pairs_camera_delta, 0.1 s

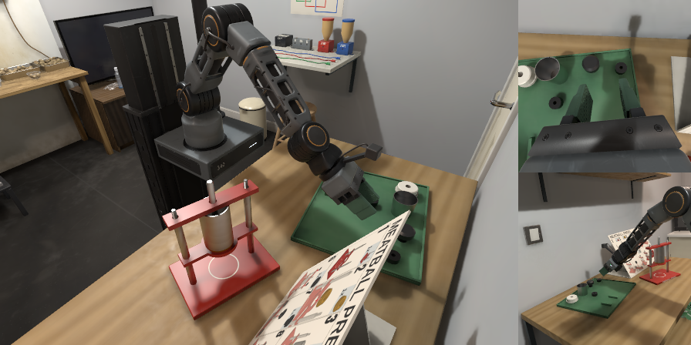R 236 70 644, 69 72 4, -43 46 -78, 45. Base. Camera 545, -4 -81 -58

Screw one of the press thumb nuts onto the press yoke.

position x=+12 y=-8 z=+34 rotation rx=+1.1 ry=-7.9 rz=-5.4 | base forward=+0 left=+0 turn_left=+0.0
